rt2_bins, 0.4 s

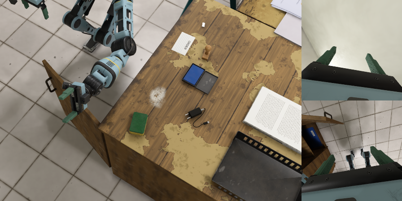R 485 13 890, 0 0 -100, 0 -100 0, 110. L 853 491 996, 87 7 48, 44 32 -84, 92. Camera 1193 1041 2216, -40 -21 -89, -53 85 3

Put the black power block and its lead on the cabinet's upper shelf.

0 128 128 128 128 128 128 0 100 206 118 38 99 163 41
